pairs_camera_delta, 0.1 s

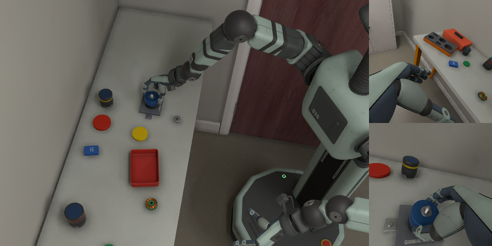R -117 -94 1656, -36 77 53, -74 -58 34, 45, tips 12 10 104, 20 68 105, 5 68 105, -8 34 51. L 160 284 1240, -69 -15 70, 40 -89 21, 81, tips 13 10 103, 18 -89 104, 3 -89 105, -11 -90 102. Base. Camera 2233, 6 -56 -83

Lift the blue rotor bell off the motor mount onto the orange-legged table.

R: position x=+1 y=-9 z=-13 grip=-15 thumb thumb_x=+0 thumb_y=+14 thumb_z=-2 index index_x=-1 index_y=-9 index_z=-1 middle middle_x=+0 middle_y=-8 middle_z=-2 ring ring_x=+0 ring_y=+0 ring_z=-2 | L: position x=+0 y=+0 z=+0 rotation rx=+0.1 ry=+0.0 rz=+0.0 | base forward=+0 left=+0 turn_left=+0.0
